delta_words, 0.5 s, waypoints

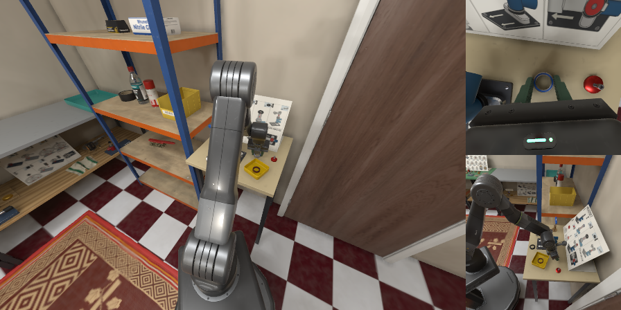R 142 607 685, 9 93 35, 97 0 -25, 40. Base. Camera 624, 0 67 74, 100 0 0

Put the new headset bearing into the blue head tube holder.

R left 11 up 149 ccw 1 close 10 B500500500
